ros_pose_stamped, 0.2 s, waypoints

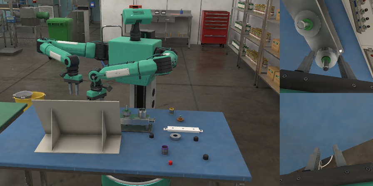R 422 -273 971, 0 1 -100, 0 -100 -1, 33. L 556 -34 949, 0 0 -100, 95 -32 0, 59. Base. Camera 1953 748 1634, -88 -33 -34, -36 93 2
right_pose: {position: {x: 0.4220, y: -0.2727, z: 0.9709}, orientation: {x: -1.000, y: 0.000, z: -0.001, w: 0.004}}
right_gripper: {position: 0.0329}
left_pose: {position: {x: 0.5563, y: -0.0336, z: 0.9489}, orientation: {x: -0.814, y: -0.581, z: 0.000, w: 0.002}}
left_gripper: {position: 0.0591}
base: {forward: 0.0000, left: 0.0000, turn_left: 0.000}

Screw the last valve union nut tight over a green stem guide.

right_pose: {position: {x: 0.4222, y: -0.2724, z: 0.9709}, orientation: {x: -1.000, y: 0.000, z: -0.001, w: 0.003}}
left_pose: {position: {x: 0.5562, y: -0.0341, z: 0.9493}, orientation: {x: -0.813, y: -0.582, z: -0.001, w: 0.002}}
